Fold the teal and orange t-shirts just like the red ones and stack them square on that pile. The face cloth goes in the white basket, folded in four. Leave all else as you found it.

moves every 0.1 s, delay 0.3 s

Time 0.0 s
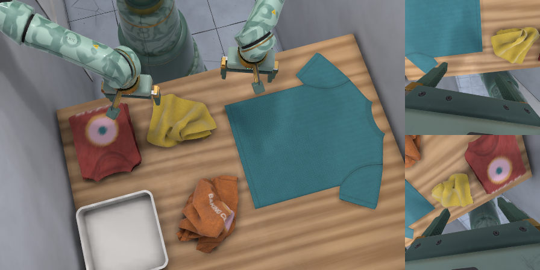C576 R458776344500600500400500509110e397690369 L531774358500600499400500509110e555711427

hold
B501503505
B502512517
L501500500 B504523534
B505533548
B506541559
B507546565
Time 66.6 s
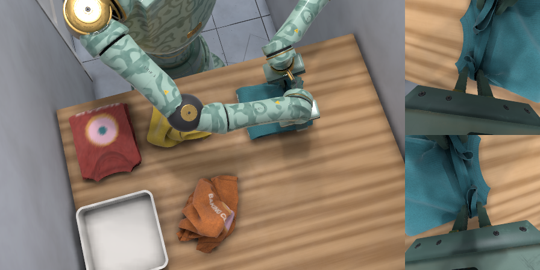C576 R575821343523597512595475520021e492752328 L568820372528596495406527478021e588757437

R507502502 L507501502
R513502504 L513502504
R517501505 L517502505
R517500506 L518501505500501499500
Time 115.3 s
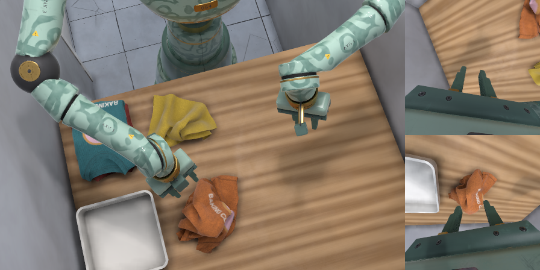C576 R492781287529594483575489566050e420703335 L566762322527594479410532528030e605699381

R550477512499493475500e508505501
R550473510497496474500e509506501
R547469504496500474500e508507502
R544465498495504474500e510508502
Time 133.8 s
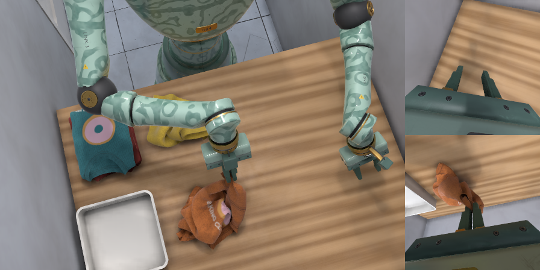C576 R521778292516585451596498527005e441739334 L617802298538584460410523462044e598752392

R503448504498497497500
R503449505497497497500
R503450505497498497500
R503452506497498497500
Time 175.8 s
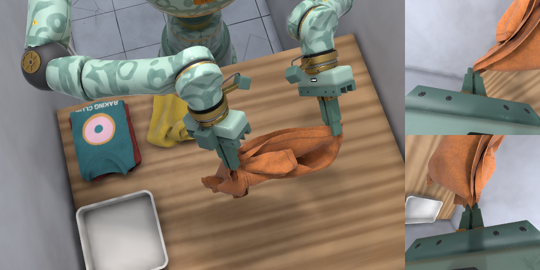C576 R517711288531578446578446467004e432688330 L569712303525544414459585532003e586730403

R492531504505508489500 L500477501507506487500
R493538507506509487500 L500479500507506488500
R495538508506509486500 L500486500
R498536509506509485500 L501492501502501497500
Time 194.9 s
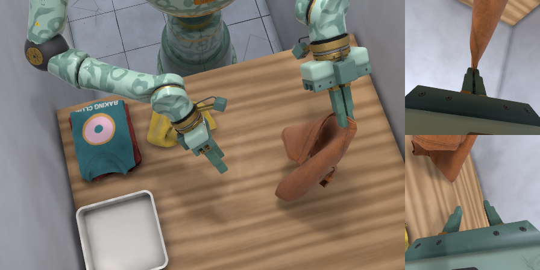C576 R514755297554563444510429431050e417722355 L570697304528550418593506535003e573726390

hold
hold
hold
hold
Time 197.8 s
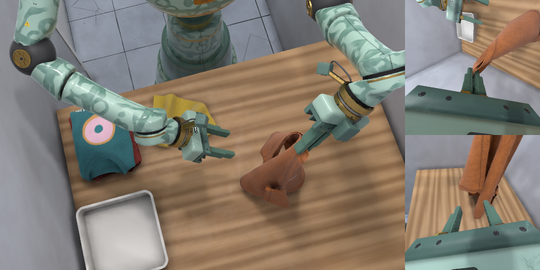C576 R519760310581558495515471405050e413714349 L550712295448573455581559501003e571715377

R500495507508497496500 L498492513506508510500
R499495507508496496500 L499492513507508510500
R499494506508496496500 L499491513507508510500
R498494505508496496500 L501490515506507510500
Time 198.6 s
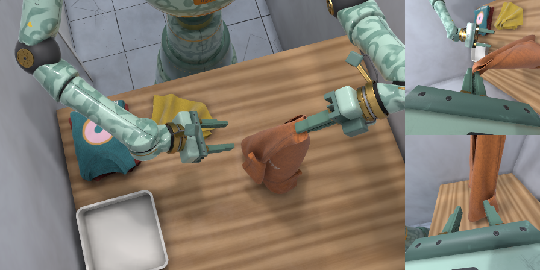C576 R519757315587545517524491403050e415716350 L549706305422560484561579499003e581709376

R498495503505497497500 L504492511504505506500
L502495506503503504500
hold
R500499501
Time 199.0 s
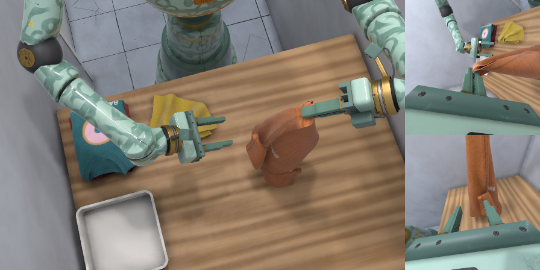C576 R517754317589539525527499404050e415717351 L551702311415552497552586500003e588706377

hold
hold
hold
hold
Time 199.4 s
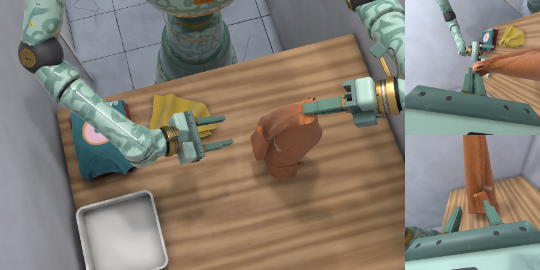C576 R517754317589537526528500404050e416717351 L552701312413550499550587501003e589705378

hold
hold
hold
hold
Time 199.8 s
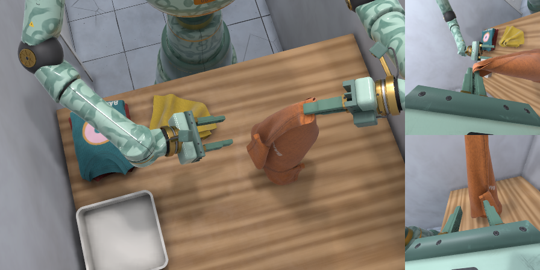C576 R517754317589537526528500404050e416717351 L552701312413550499550587500003e589705378

hold
hold
hold
hold
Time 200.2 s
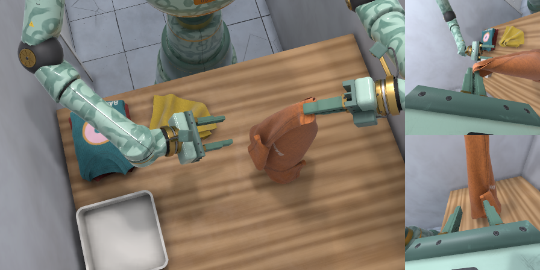C576 R517754317589537526528500404050e416717351 L552701312413550499550587500003e589705378

hold
hold
hold
hold
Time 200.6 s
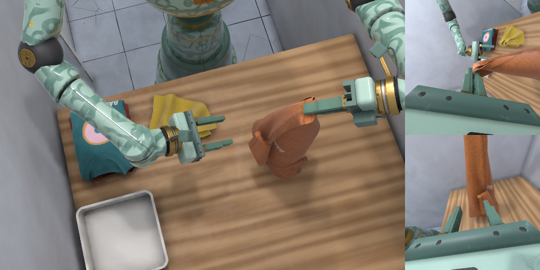C576 R517754317589537526528500404050e416717351 L552701312413550499550587500003e589705378

hold
hold
hold
hold
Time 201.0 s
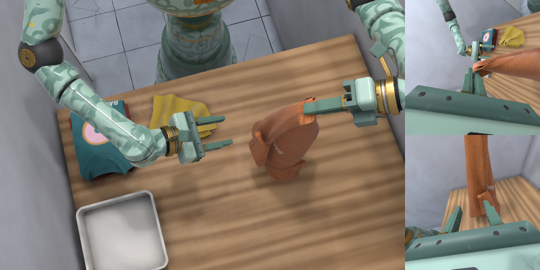C576 R517754317589537526528500404050e416717351 L552701312413550499550587500003e589705378

hold
hold
hold
hold
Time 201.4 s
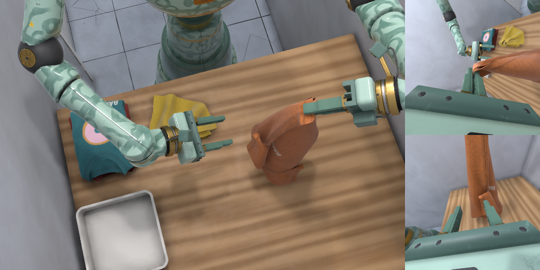C576 R517754317589537526528500404050e416717351 L552701312413550499550587500003e589705378

hold
hold
hold
hold
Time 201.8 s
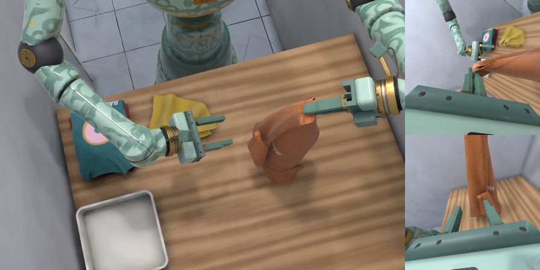C576 R517754317589537526528500404050e416717351 L552701312413550499550587500003e589705378

hold
hold
hold
hold
hold
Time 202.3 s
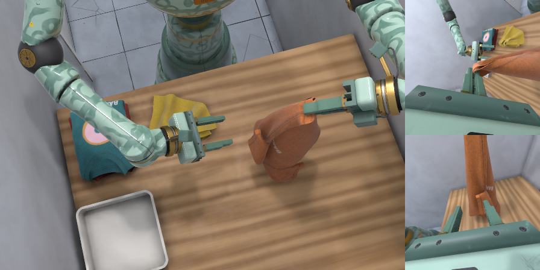C576 R517754317589537526528500404050e416717351 L552701312413550499550587500003e589705378

hold
hold
hold
hold
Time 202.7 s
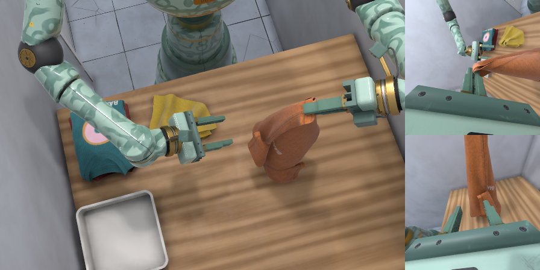C576 R517754317589537526528500404050e416717351 L552701312413550499550587500003e589705378

hold
hold
hold
hold
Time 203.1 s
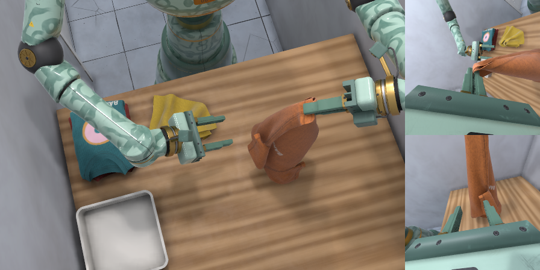C576 R517754317589537526528500404050e416717351 L552701312413550499550587500003e589705378

hold
hold
hold
hold
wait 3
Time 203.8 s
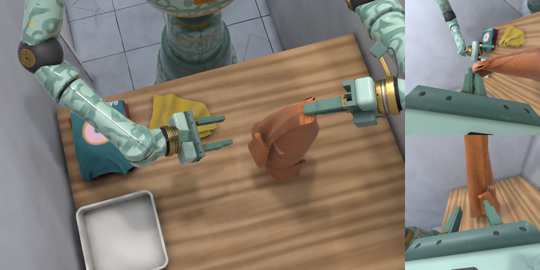C576 R517754317589537526528500404050e416717351 L552701312413550499550587500003e589705378

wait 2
R504500504500503500500
R508499508500507500495
R511498513500512500500e486501507
R513498515499515500500
R513498517499516500500
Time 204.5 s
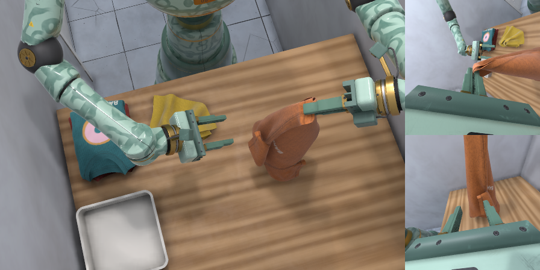C576 R519754318590537524526500403047e416717351 L552701312413550499550587500003e589705378

R512498516500516500500
R510497514500515500500
R507496514500513500500
R507495517500512499500
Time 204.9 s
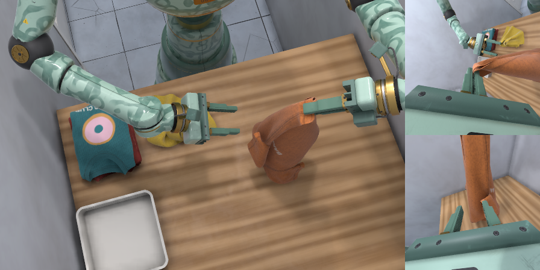C576 R524753324592538505505500400045e410718354 L552701312413550499550587500003e589705378

R507497518500513499500
R505498515499515500500
R502498511499514500500
R500499506500510500500
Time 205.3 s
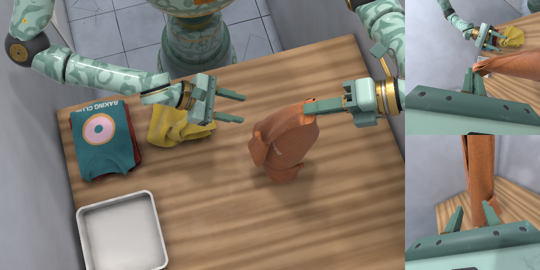C576 R527752330592538490489500401045e408718356 L552701312413550499550587501003e589705378

R500500502500505500500
hold
hold
hold
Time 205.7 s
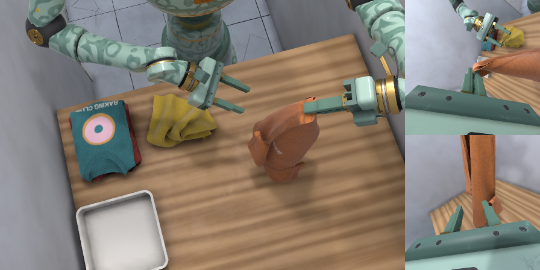C576 R529751335589537473471500404045e411732374 L552701312413550499550587500003e589705378

hold
hold
hold
hold
hold
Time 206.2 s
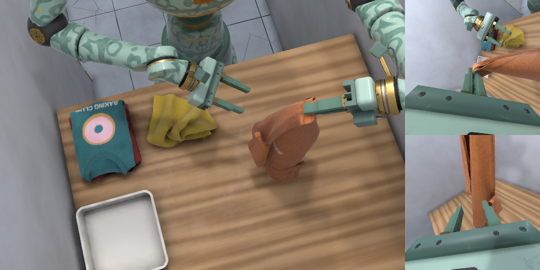C576 R529751335589537472470500405045e412733375 L552701312413550499550587500003e589705378

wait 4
Re497495490
Re494489482
Re494487480
R506499500500504500500e505499495
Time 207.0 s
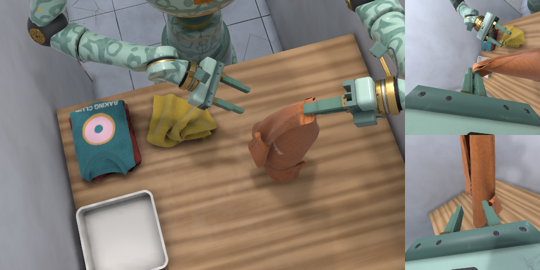C576 R529751335589537472470500405045e412733375 L552701312413550499550587500003e589705378

R516498501499510499500
R524496503499515499500
R525496504499517499500
R523496503500518499500
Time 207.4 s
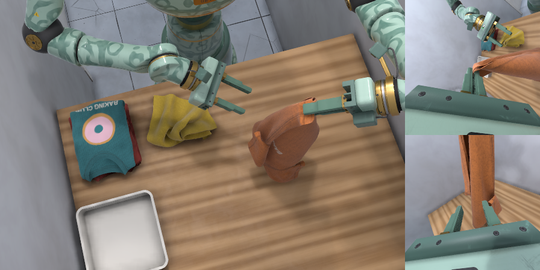C576 R530751334587537469467500406045e411730370 L551701312413550499550587501003e589705378

R520497503500518499500
R518497504499518499500
R517497506499518500500e546505548
R513497506500514500500e535500534
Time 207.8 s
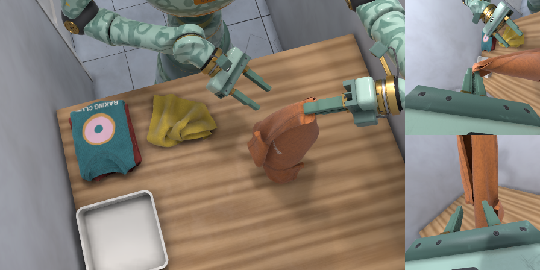C576 R540749335579535449446500416045e428742387 L552701312413550499550587500003e589705378

R507498503500508500500e518499517
hold
R499500500
hold
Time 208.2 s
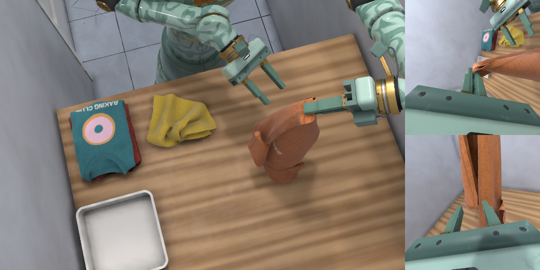C576 R546748337567535435430500428045e446744404 L552701312413550499550587500003e589705377

hold
hold
hold
hold
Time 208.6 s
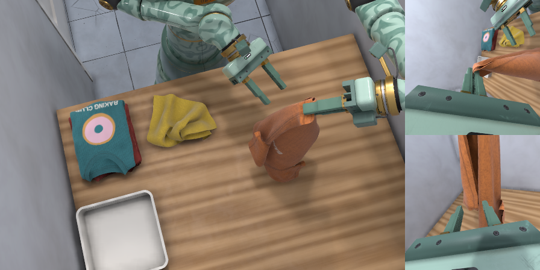C576 R547748337566535433429500430045e447744406 L552701312413550499550587500003e589705378

hold
hold
hold
hold
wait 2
